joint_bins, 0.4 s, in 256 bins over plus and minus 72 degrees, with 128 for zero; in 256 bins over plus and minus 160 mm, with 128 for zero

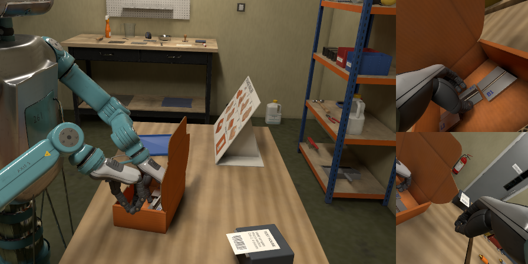R joints 19 55 -19 138 31 -80 45, 439 -268 161, 14 1 -99, 99 6 14, 0, tips 14 42 124, 22 52 125, 4 51 125. L joints 50 10 -73 94 12 -81 65, 474 -29 26, 0 -1 -100, -99 17 0, 34, tips 15 -22 125, 21 -71 126, 4 -71 125. Torso joints 318. Base. Camera 596 -995 657, 0 93 -38, 100 2 4

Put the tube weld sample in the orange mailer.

128 128 128 128 128 128 128 0 128 128 128 128 128 128 128 128 128 130 129 131 137 130 119 127 92 128 128 128 128 128 128 128 128 128 128 128 128 128
